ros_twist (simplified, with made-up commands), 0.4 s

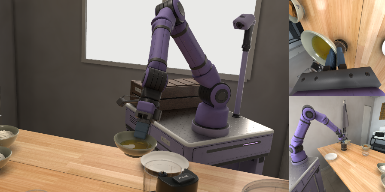R 555 -649 1125, 28 -37 -89, -69 57 -45, 7. Camera 1407 -1115 1513, -85 47 -25, 47 88 6

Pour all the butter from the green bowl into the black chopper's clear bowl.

twist: {linear: {x: 0.080, y: 0.028, z: -0.002}, angular: {x: -0.01, y: 0.03, z: 0.02}}
gripper: {position: 0.000}
